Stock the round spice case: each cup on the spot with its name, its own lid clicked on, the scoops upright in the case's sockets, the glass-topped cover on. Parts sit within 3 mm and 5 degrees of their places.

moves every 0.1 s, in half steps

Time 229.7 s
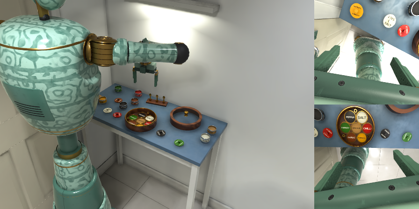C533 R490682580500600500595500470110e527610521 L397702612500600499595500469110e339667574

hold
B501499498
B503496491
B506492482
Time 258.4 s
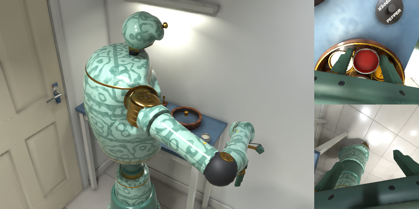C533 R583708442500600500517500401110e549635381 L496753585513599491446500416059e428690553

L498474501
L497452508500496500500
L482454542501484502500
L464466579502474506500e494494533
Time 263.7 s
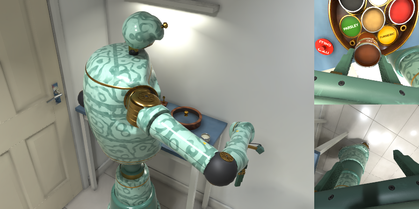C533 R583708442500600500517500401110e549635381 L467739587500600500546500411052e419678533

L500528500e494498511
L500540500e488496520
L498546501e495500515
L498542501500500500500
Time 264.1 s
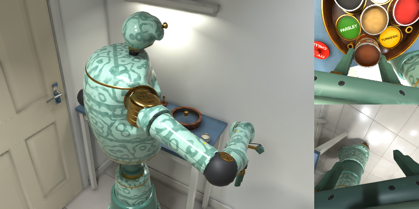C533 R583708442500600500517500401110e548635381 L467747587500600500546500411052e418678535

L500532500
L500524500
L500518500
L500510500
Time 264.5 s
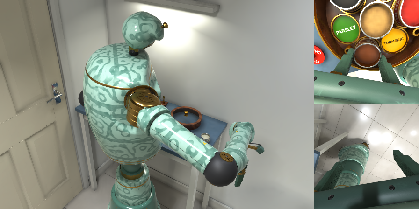C533 R583708442500600500517500401110e548635381 L467753587500600500546500411052e419679536

hold
hold
L500504500500500500510
L500504500500500500507
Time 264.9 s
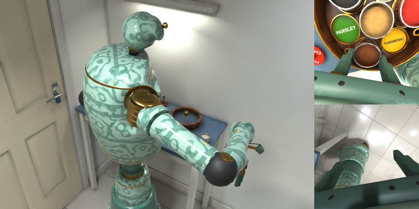C533 R583708442500600500517500401110e549635381 L467753587500600500546500411062e419679536

hold
hold
L500496500
L502476499
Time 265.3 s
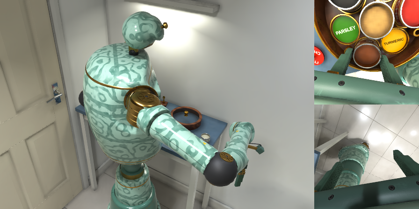C533 R583708442500600500517500401110e549635381 L467752587500600500546500411059e419679536

L507456497500504500500
L536456488500516500500
L568468477500530500500
L587478474500536500500
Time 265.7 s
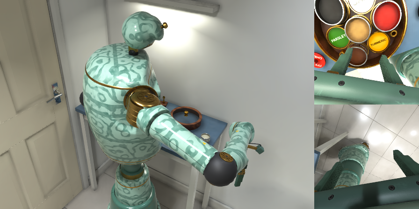C533 R583708442500600500517500401110e548635381 L477744584500600500532500405059e420681538

L588486474500536500500e547546522
L588492472498536501500
L590492471498536501500
L588494472500536500500
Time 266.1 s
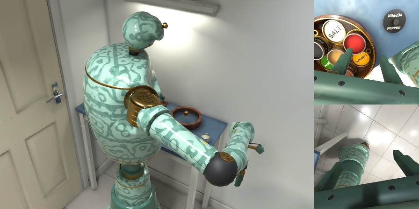C533 R583708442500600500517500401110e549635381 L496742578500600500505500400059e431691543

L588496474500536500500
L588496472500534500500
L588496472500534500500
L586498472500536500500
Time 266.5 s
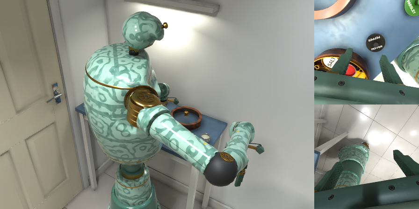C533 R583708442500600500517500401110e549635381 L515742572499600500478500402059e447699546

L588498472497536499500
L588500472497536499500
L590500471500536500500
L588500472500536500500
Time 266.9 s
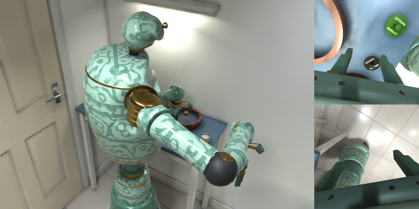C533 R583708442500600500517500401110e549635381 L534742566499600500453500412059e464703549

L588498472499534498500
L588500474499534498500
L586500472499536498500
L586500472499536498500
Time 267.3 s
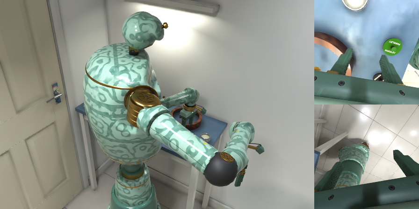C533 R583708442500600500517500401110e549635381 L553742560499600500431500428059e481704553

L588502472499536498500
L590502471499536498500
L586502472499534498500
L575504477499530498500
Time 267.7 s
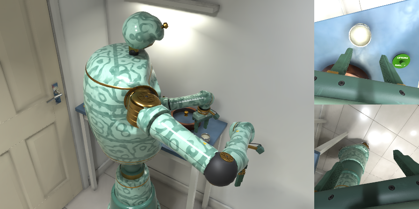C533 R583708442500600500517500401110e549635381 L572743555499600501414500448059e499699558

L557506482497524499500
L530504488497512499500
hold
L499500498499500498500
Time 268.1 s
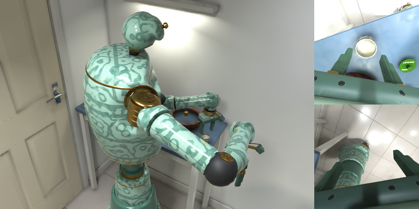C533 R583708442500600500517500401110e549635381 L578743553499600500410499455059e507696560

L498500501
L500504500499500498507
L501518497
L502534495
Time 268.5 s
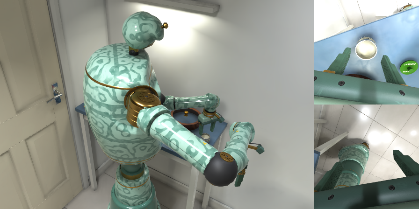C533 R583708442500600500517500401110e548635381 L578746552500600500410500456066e506696561

L502542495
L501540497
L500530500
L500518500
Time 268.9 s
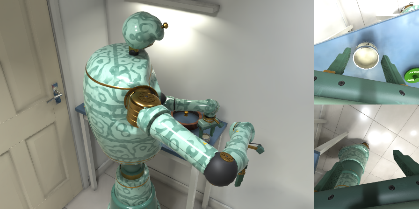C533 R583708442500600500517500401110e548635381 L579754552500600500410500455066e507696562

L500508500
L500502500
hold
hold
L498498501500500500479
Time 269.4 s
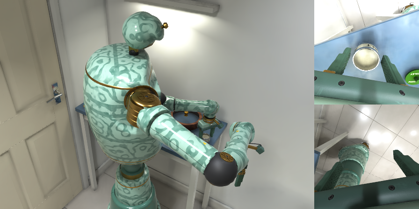C533 R583708442500600500517500401110e548635381 L579755552500600500410500455066e507696563

hold
hold
hold
L500496500
L496476501500502500490
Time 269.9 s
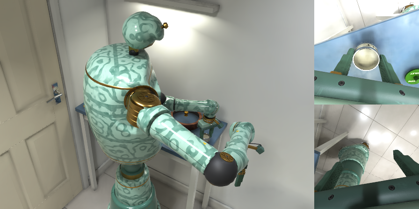C533 R583708442500600500517500401110e548635381 L578754552500600500410500456052e507696563

L491450506500506500500
L474430517500516500500
L457422528501526502500
L446430537501532502500
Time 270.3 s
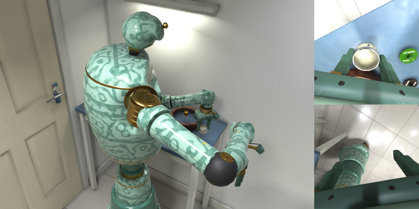C533 R583708442500600500517500401110e549635381 L572739556501600499405501469052e502698562

L441446541501536502500
L440462543501536502500
L440472543501536504500
L440480543501538502500e453508529
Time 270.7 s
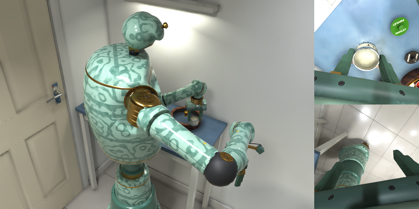C533 R583708442500600500517500401110e548635381 L561732564501600499400501492052e493701563

L442488543501536502500e449500561
L446500538501532502500e450494574
L456508530501528502500e453492566
L474508517500516500500e472494539
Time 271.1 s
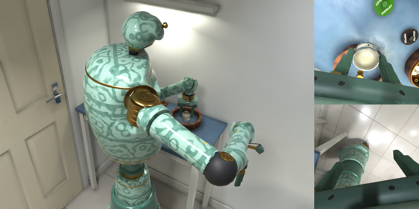C533 R583708442500600500517500401110e549635381 L549731572500600500402500517052e482700577

L491502504
hold
hold
hold
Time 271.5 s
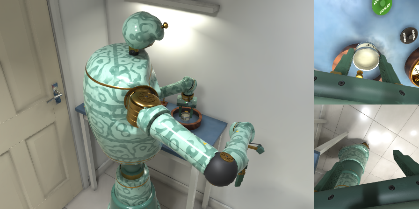C533 R583708442500600500517500401110e548635381 L549731572500600500402500518052e480700578

B495503502
B485508507
L494498502 B475514512
B467519516
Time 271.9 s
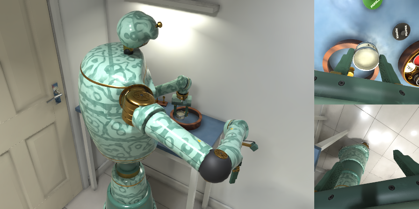C533 R576708447500600500519500402110e544635385 L539731577500600500401500515052e472700580

B461521519
B458523520
B458523520
B462521518
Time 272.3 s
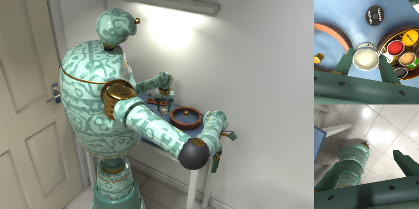C533 R559708460500600500525500403110e532635395 L514731587500600500400501509052e448700586

B468518516
B475514512
B486508507
L504500499501500502500
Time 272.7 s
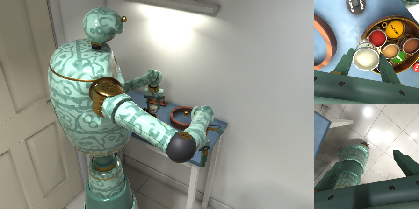C533 R550707466500600500528500404110e524635402 L501731591501600500400501506052e434700589

L506500498
hold
hold
hold
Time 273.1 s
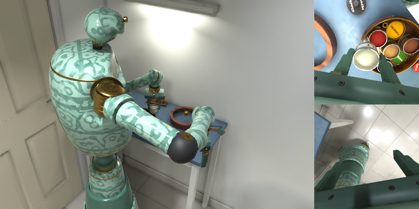C533 R551708466500600500528500404110e524635402 L502731591500600500400500506052e434700589

L497496503500484500500e496492523
L500496504500468500500e492484546
L498496507499464498500e492480555
L497498508499464498500e492478555
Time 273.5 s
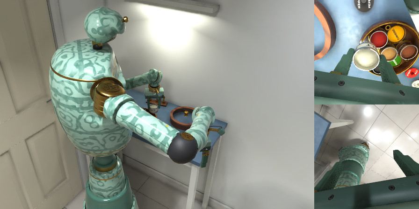C533 R551708466500600500528500404110e524635402 L502731592500600500401500485052e433697597

L495498509500462500500e495474552
L495498509498462501500e495480536
L497500508498462501500
L496500506500462500500
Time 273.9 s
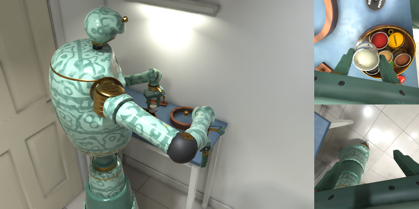C533 R551708466500600500528500404110e524635402 L501731594500600500410500457052e432694605

L496500506500462500500
L495500509499464498500
L495500509500464500500
L496500506500462500500e495504493
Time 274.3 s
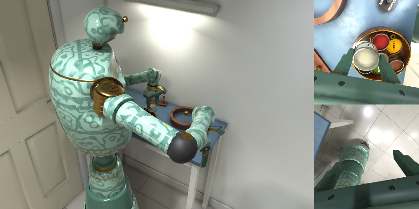C533 R551708466500600500528500404110e524635402 L500731596500600500425500434052e430693605

L496502506500462500500
L496502506500462500500
L497502508500464500500
L497502508500464500500e495504493
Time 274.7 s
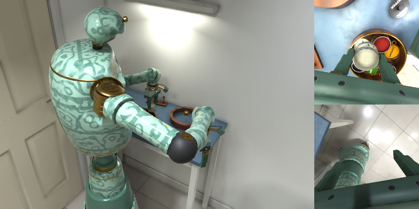C533 R551708466500600500528500404110e524635402 L499732597500600500447500415052e429694604

L495502509500462500500
L496502506500462500500
L496502506502464499500
L497502508502464499500
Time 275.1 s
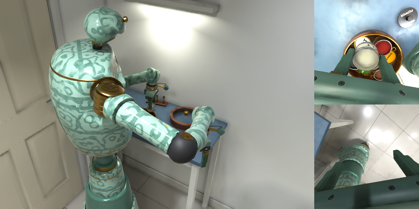C533 R551708466500600500528500404110e524635402 L498733599500600500472500404052e428695603

L495502509500462500500e494506490
L494504507500462500500
L496506506500464500500
L497506508500464500500
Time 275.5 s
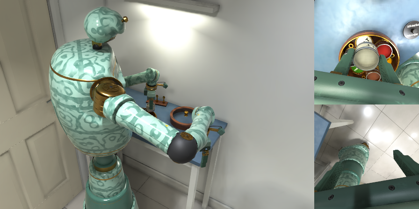C533 R551708466500600500528500404110e524635402 L498734600500600500500500400052e427696601

L497506508499462498500
L496506506499462498500
L494508507500464500500e496508484
L496510506500464500500
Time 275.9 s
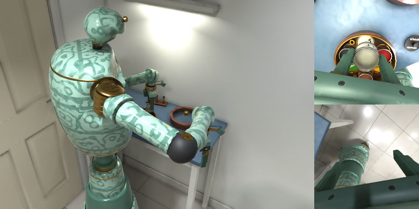C533 R551708466500600500528500404110e524635402 L497736602500600500528500404052e426697599

L496514506500464500500
L497518508500466500500
L497514503500480500500
hold
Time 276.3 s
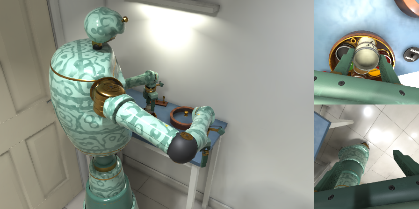C533 R551708466500600500528500404110e524635402 L496739603500600500546500411052e426698596

hold
hold
hold
L500510500
L499526498
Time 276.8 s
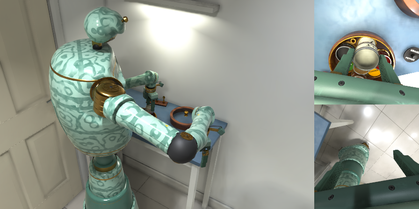C533 R551708466500600500528500404110e524635402 L496740603500600500546500411052e426698596

L497540497
L497544499
L500540500
L500532500
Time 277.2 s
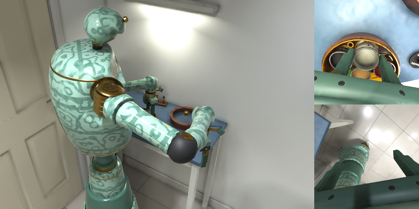C533 R551708466500600500528500404110e524635402 L496749602500600500546500411052e425698595

L500524500
L498518501
L498510501
hold
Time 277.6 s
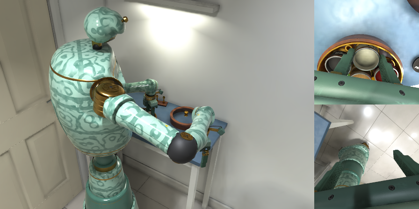C533 R551708465500600500528500404110e524635402 L496752602500600500546500411052e424698595

hold
L498504501500500500510
L498504501500500500507
L500504500
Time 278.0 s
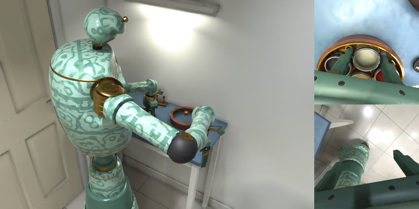C533 R551708466500600500528500404110e524635402 L496753602500600500546500411059e424698595

hold
L499494498
L497476499502498499500
L494456502500494500500
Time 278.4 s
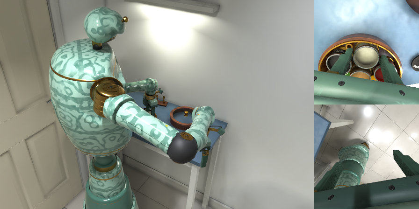C533 R551708466500600500528500404110e524635402 L496750602500600500547500412059e424698595

L470456516500484500500e477498496
L444468533500472500500
L427480540500466500500
L424486543500464500500
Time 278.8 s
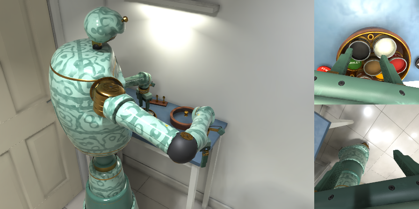C533 R551708466500600500528500404110e524635402 L484743609501600500564500423059e415697595

L426490542500464500500
L426494542500466500500
L426496540500466500500
L424496541501464502500e447486486
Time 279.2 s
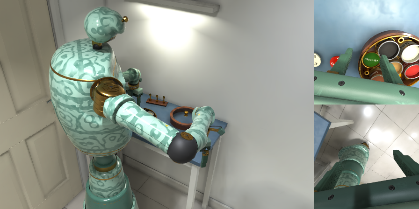C533 R551708466500600500528500404110e524635402 L468742618501600500582499443059e401693594

L426498540501464502500e454488482
L426498540500466500500
L428498541500466500500
L426500542501464502500
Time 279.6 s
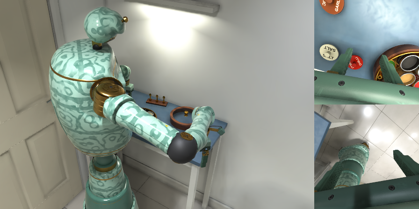C533 R551708466500600500528500404110e524635402 L452742627501600500594499466059e391690590

L427502540501464502500
L426500540500466500500
L427500540500466500500e476490482
L426502542500464500500e480492482
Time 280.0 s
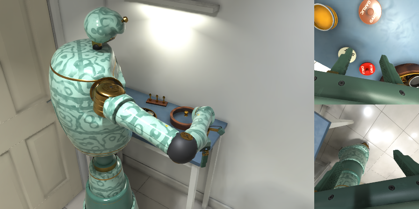C533 R551708466500600500528500404110e524635402 L436742635501600500600499493059e384687586

L426502542500466500500e482490488
L427502540501466502500e484490491
L426504540501464502500e486492493
L427504540500466500500
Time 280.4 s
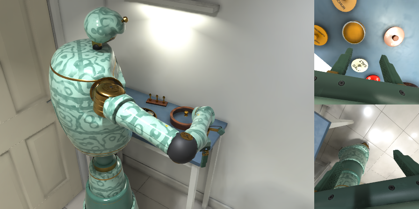C533 R551708466500600500528500404110e524636402 L420743644501600499598499519059e381685584

L437506536500470500500
L451506528501476502500
L472504516503486501500
hold
